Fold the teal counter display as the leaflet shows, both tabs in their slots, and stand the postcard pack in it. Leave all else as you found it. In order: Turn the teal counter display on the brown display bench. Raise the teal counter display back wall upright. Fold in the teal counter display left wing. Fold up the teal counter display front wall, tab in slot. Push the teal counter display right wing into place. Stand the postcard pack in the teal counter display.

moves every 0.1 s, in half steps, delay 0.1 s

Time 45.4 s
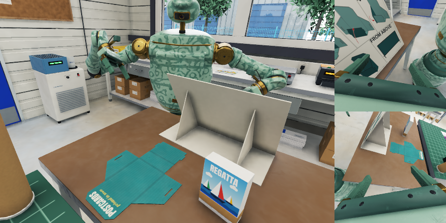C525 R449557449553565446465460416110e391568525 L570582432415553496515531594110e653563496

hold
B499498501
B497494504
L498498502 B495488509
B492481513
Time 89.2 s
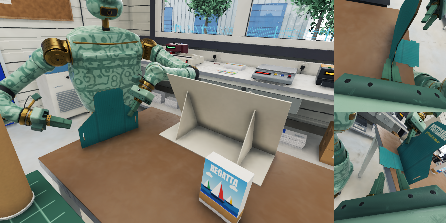C525 R404601413590536525544425451033e308582455 L460592420452577457433500574001e535562497

R517534539472512486500
R518530535474510485500
R526524525479508488500
R534520513486504493500e525528527
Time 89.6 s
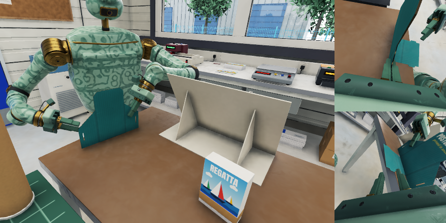C525 R409608420595530511532412464033e312588471 L460592420452577457433500574001e535563497

R543516507
R546514504
R542512505500502500500
R536508504500502500497
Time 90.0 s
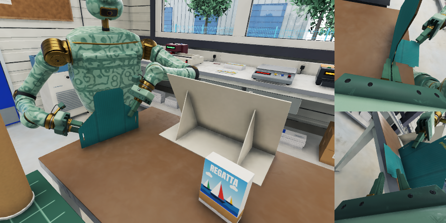C525 R418611422595529509531411466033e317594470 L460592420452577457433500575001e535563497

R521492502
R508476498
R502470498500500500487
R503470495502500502470
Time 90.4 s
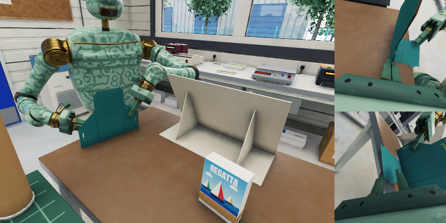C525 R421608422595529509531411466017e318594468 L460592420452577457433500574001e535563497

R507474492510500510500
R505486495523500521500 L500504500502498498500
R507488492528500526500e500492436 L498504502500486498500
R507488492528500526500 L497504503500474498500
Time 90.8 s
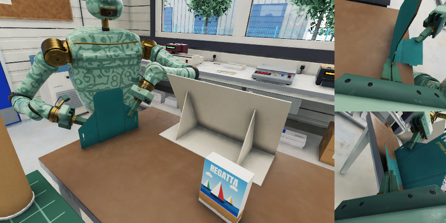C525 R423603420591539514541421455001e317593458 L460592420454577455430500572001e535562497

R508490492528500524500 L497506503502466500500e493510497
R508492490528500524500 L497506503502462500500
R510492490528500526500 L497506503502462500500
R510494490528500526500 L497506503502462500500
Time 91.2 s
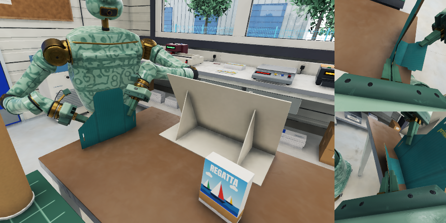C525 R424600418583551523554440441001e320590443 L459592421468577445414500551001e534564495

R510496488528500526500 L497506503502462500500
R510496488528502526500 L496508501502462500500
R511498487528502526500e535492445 L496508501502462500500
R511500487528502526500e540494448 L496508501502462500500
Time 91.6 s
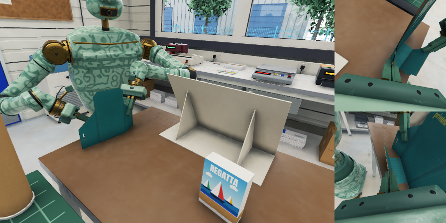C525 R427598416572560535563464431001e326587429 L457592422485577438403500524001e529564490

R511500485528502526500e540492450 L496508499502462502500
R511502485528502526500 L496508499502460502500e465508463
R511504485528502526500 L495508497502460500500e461506462
R511504485526502525500 L495508497502462500500
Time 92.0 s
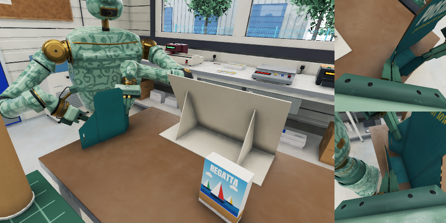C525 R429597413560564548568491427001e335584418 L456592422503577436400500496001e522564481

R506506490516504517500 L497510497502462502500
R501506496 L497510497502460502500
L497510497502460500500
R500506498500502502500 L497510497502462500500
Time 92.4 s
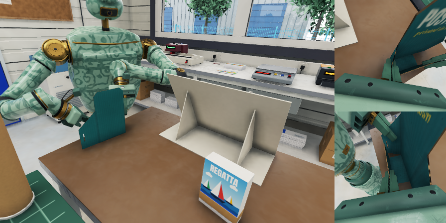C525 R430597412557564552568500426001e338584415 L455592422521577439405500467001e514561473

L497510495502464502500
L497510495502466502500
L499510496502474502500e476458475
L500510498502482502500e484464483
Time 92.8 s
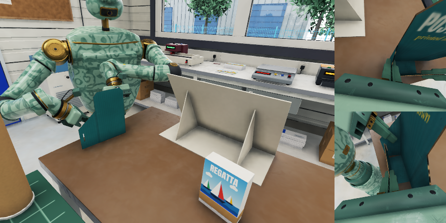C525 R430597412557563553568501426001e338584415 L454592421535577446416500446001e507552466

L502510498502490502500
hold
hold
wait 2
R500506498501500504500
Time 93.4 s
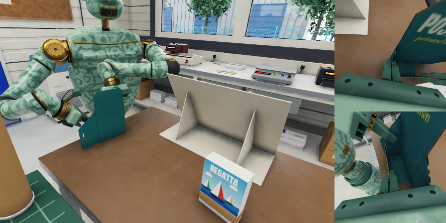C525 R430597412557563553568501426001e338584415 L454592421537577447418500443001e505549465

L502510500502498502500
R499508496501502504500 L502510500502490502500
L500510498502484502500
L500510498502480502500
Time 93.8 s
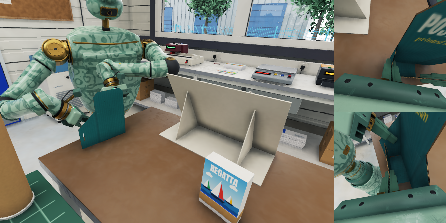C525 R430597412556563553567502426001e339583415 L453592421540577449421500438001e503547463

L500510498502478502500
L500510498502482502500
L502510498502484502500
R500508498 L502510498
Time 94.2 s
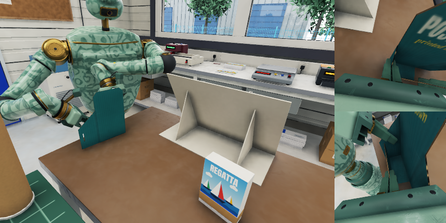C525 R430597411556563553568502426001e339583415 L453592421545577454429500429001e499542461

hold
hold
R500500498500500500500
hold
hold
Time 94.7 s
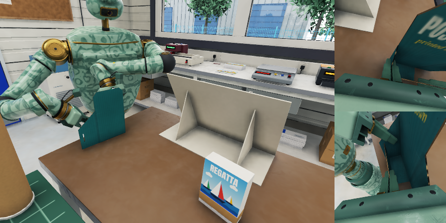C525 R430597411556563554568502427001e339583415 L453592421545577454429500429001e499541461

hold
R500500500500500500500
hold
hold
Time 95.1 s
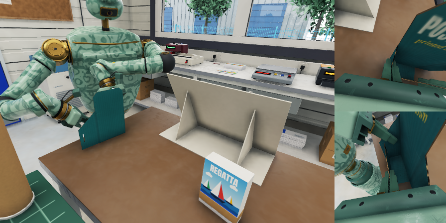C525 R430597411555563554569502428001e339583414 L453592421545577455430500429001e499541461

hold
hold
R500500500500502500517
hold
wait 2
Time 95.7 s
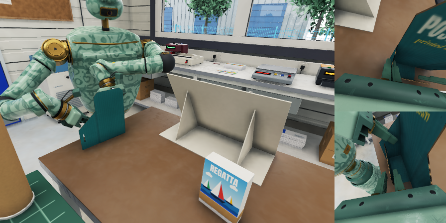C525 R430597411555564554568502427018e339583415 L453592420546577455430500428001e499541461

R492492493500502502500
R475476481
R462462466498502502500
R457458452495502505500
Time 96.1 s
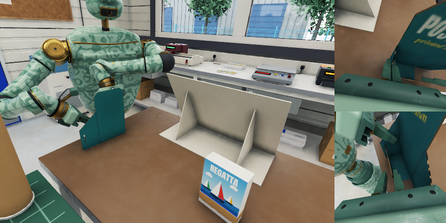C525 R426594408555564553568503426018e336579413 L453592420546577456431500428001e499541461

R458462440488500511500
R463474428483500514500
R483486422481500517482
R510500424483500516500
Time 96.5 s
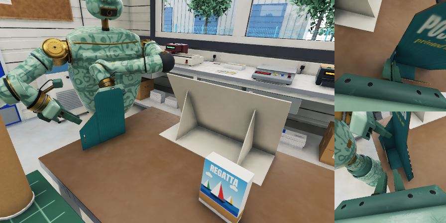C525 R418587394550573546567501426018e334567406 L453592420546577456431500427001e499541461

R535514437489500513500e558490467
R554528459492500510500
R548534487493500506500
R524532515
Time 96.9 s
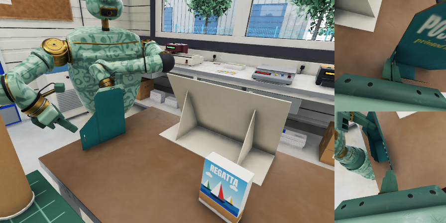C525 R426590383543581540567501426000e346567401 L453592420546577456431500427001e499541461

R499528539
R488528558
R491528568
R499526570500498502500
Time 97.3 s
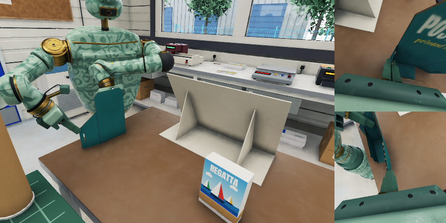C525 R423592389544581538566500425000e339569405 L453592421548576456432500427001e498540460

R507522566
R512514555e499526515
R511500541
R513500530
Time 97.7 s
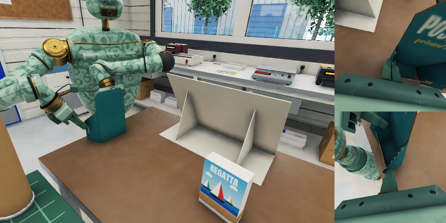C525 R424595402543582539567500426000e338573408 L453592421547576456431500427001e499541461

R513500520
R512500516
R508500510
hold
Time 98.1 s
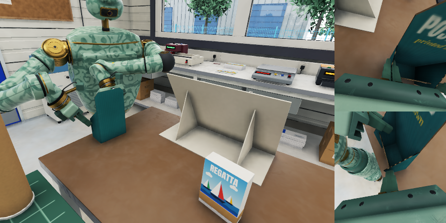C525 R426594405542582538567500425000e339574408 L453592421547576456431500427001e499541461

R500502502
R490502492
R485502487
R490500490
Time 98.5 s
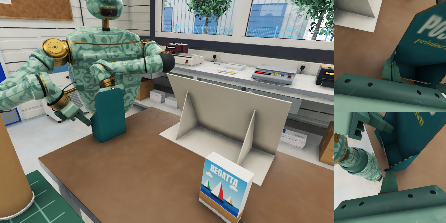C525 R425595404542582539567500426000e337573408 L453592420547576456431500428001e499541461

hold
R500500498
hold
hold
L500500500500500500500
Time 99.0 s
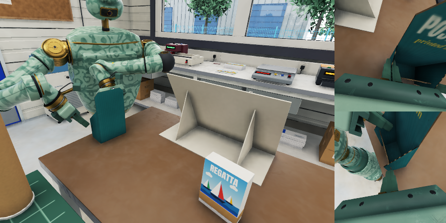C525 R424595403543582539567500426000e337573408 L453592420547576456431500427001e499541460

hold
hold
hold
hold
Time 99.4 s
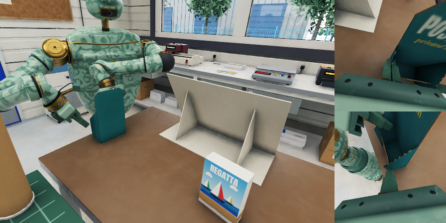C525 R424595403543582539567500426000e337573408 L453592420547576456431500427001e498540460

L500500500500500500519
hold
hold
hold
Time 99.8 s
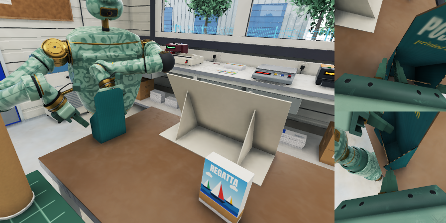C525 R424595403543582539567500426000e337573408 L453592420547576456431500427020e498540460

R497494497500498500540 L493494506502500502500
R486476483500494502540 L476474520503500503500
R475456471498492502540 L464452531500502502540
R472444467498492502540 L472440539502504502540
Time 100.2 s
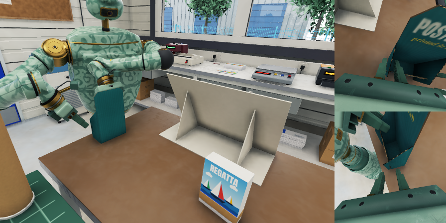C525 R421590399540582540570501428040e337569406 L449586424546577456431500428035e496533459

R477438472498492502540 L494436548505508503540e512438510
R487432478497496503540 L529436557505514505540e549450526
R493428485 L554438566505518505535e581458541
R495432489497500503500 L565444570507518505500e592464553
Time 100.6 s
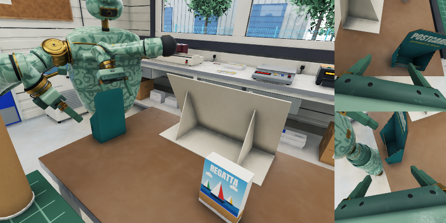C525 R417575394538584540572501430110e337560401 L453573435539580454424499435110e505521464

R496446493 L566450567507518505500e592476562
R497468497 L563458562507518505500e588494564
R500486498 L554466551507518505500
R500494500 L533480529507512503500
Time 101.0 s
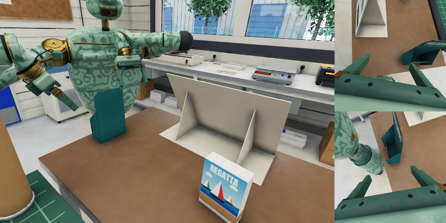C525 R417567393537584539572501430110e339555399 L466563448528584453415499447110e524519478

L513492511
Le501492504
hold
hold
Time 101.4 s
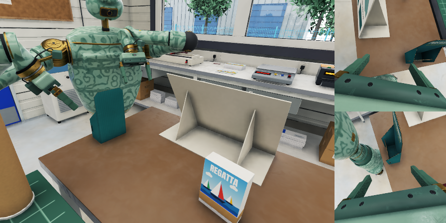C525 R417567393537584539572501431110e339555399 L468562449528584454414500448110e526519480

hold
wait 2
L498500502
hold
hold
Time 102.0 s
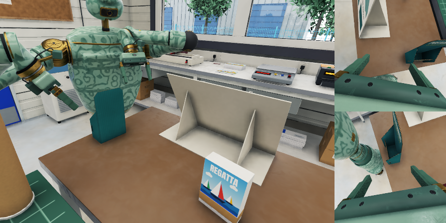C525 R417567393537584539572501431110e339555399 L468562450528585454415500448110e526519480

hold
R498494500e496486501 L498492502e500470510
R498480502498500500500e488458503 L498478502e497428525
R499462504e485436505 L497462505e494404536
R497448505e489428507 L497450505e491400541
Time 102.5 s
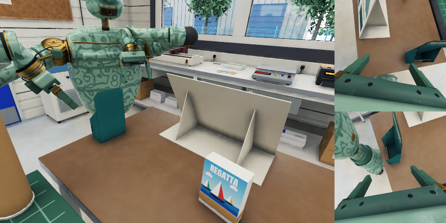C525 R417564393537585538572500431110e337547400 L468559450528584454415500448110e525506485

R498444500e493432506 L498446502e491406541
R500456500e495444507 L500456500e492428530
R500462500e495448507 L500460500e493438524
R500460500e497448507 L500460500e491440525
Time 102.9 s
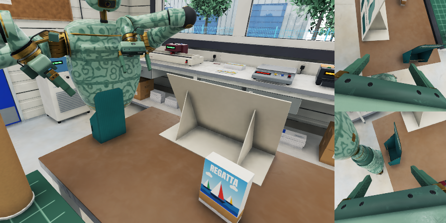C525 R417553393537585538572500431110e336534401 L468549450528584454415500448110e523488492

R500462500e497452507 L498462502e493444522
R500466500e499456506 L498464502e492448518
R500466500e497454507 L500464500e492446518
R500468500e497454507 L500468500e492446518
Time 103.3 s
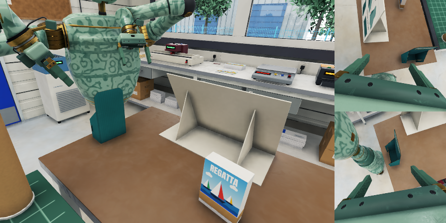C525 R417545393537585538572500431110e336523402 L468540450528584454415500448110e521476496

R500480500e497462507 L500480500e490454512
R500494500e498480502 L500494500e493472506
R500500500500500500500 Le497490503
R500500500
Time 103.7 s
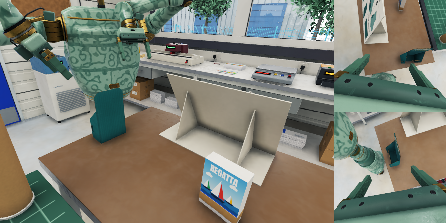C525 R417542393537585538572500431110e335518403 L468537450528584454415500448110e519469498

hold
hold
R500498502
R504500499502504502500
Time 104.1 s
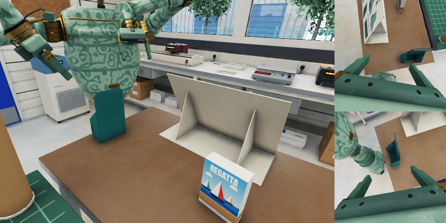C525 R417542393537585538572500431110e335518403 L468537450528584454415500448110e519469498

R512502497505510505500
R521506495507516511500
R531508493507524515500e526494490
R539510491510532518500e532490489
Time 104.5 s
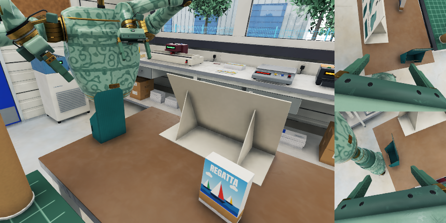C525 R420543392535585539565507424110e340518401 L468537450528584454415500448110e519469498

R545512490511538522500e542490487
R551514489510544525500e550488485
R557514487508550529500e558484485
R561514486507556531500e563480488
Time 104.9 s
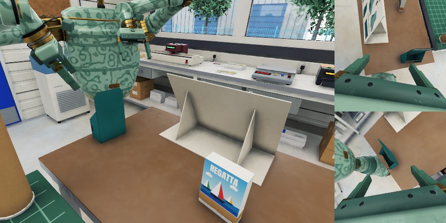C525 R430546389531588535536524410110e351515398 L468537450528584454415500448110e519469498

R564514486505562532500e568476491
R564514486501566533500e570472495
R564512484497570531500e573470498
R563508480492572528500e572466502
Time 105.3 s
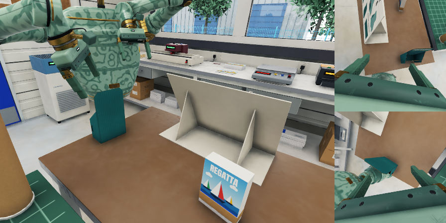C525 R444550386522594526484529406110e367509397 L468537450528584454415500448110e519469498

R560504476487574525500e571462507
R554498476482574522500e570460511
R550492475479572517500e569458515
R545484473476570512500e562458519
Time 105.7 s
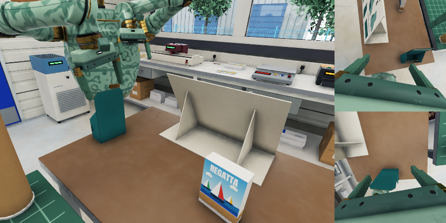C525 R457551380512599506432513428110e383501399 L468537450528584454415500448110e519469498

R541480472475566508500e558462522
R537478471474562504500e550468524
R533474472473554500500e544470523
R526472478475546497500e536472523
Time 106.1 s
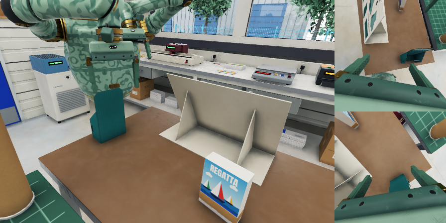C525 R465546374504599483405499467110e394493404 L468537450528584454415500448110e519469498

R520474481478540495500e529474520
R517476486482530494500
R512482489487520495500
R507488492493512497500
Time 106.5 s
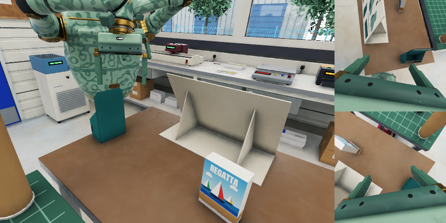C525 R470541370501595468400499494110e400489407 L468537450528584454415500448110e519469498

R502494498498506498500
hold
hold
hold
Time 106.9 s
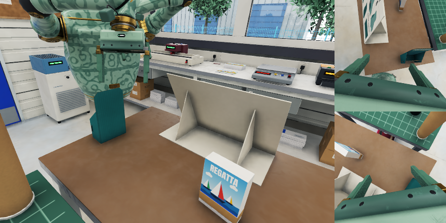C525 R470540369501594466400500498110e400489408 L468537450528584454415500448110e519469498

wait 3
R498498502
hold
R500498502
hold
B500501499
B498504495
B495508489
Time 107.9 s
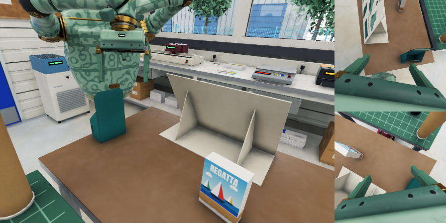C525 R470540369501594466400500498110e400489409 L468537450528584454414500448110e519469498

B492513483
B490517476
B488522470
B485527464
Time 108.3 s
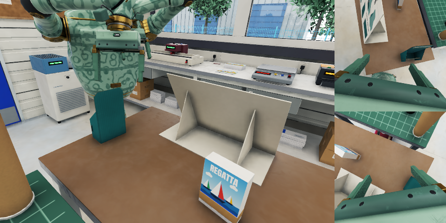C525 R464540373499594466400500504110e396489417 L467537453525584453411500454110e521469498

B483531459
B481534454
B480537450
B479540447
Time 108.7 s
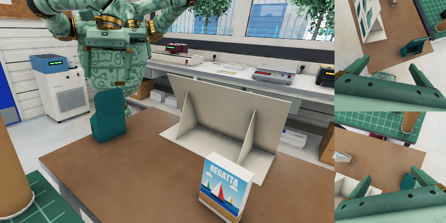C525 R453540381494594467402500517110e391489434 L466537460519584450406500465110e526469497

B477543443
B476544441
B476545440
B476546439
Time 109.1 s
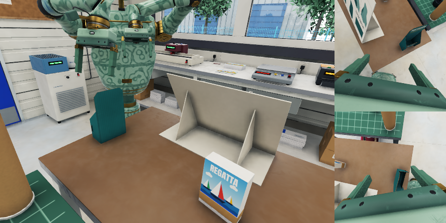C525 R439540393489594468406500534110e387489457 L466537469510584447402500482110e531469495

B476546438
B476546439
B476545441
B477543443
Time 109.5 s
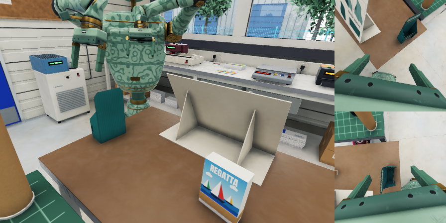C525 R427540409483594471414500551110e388489482 L468537479500584446400500501110e537469492

B479541446
B480538449
L500500498 B481535453
B483532458
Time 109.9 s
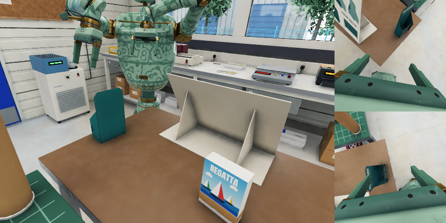C525 R420540424478594474423500564110e392489502 L471537487491584447401500517110e541469489

B485528463
B486523468
B489519474
B492514481
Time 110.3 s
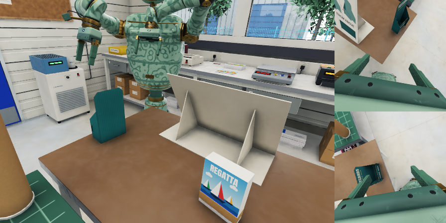C525 R416540435476594476431500572110e397489514 L473537492485584448404500527110e543469487

B495509487
B497505494
B500503499
B502505500
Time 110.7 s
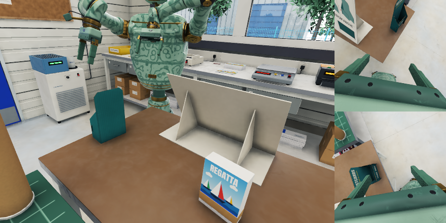C525 R415540439475594477433500574110e398489517 L474537493484584449405500531110e544469486

B505510500
B507515500
B509519500
B511524500
